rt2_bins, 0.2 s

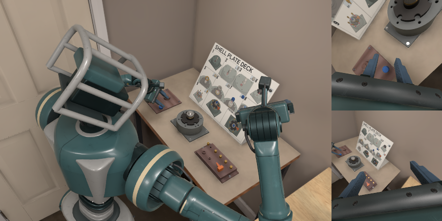R 350 -359 505, 83 26 -49, 47 -80 38, 110. L 560 181 95, 49 -33 -81, -87 -16 -46, 40. Base. Camera -273 -513 1037, 57 46 -68, 63 -78 -1

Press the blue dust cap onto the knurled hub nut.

0 128 128 128 128 128 128 0 128 144 120 89 140 176 163 128 128 128
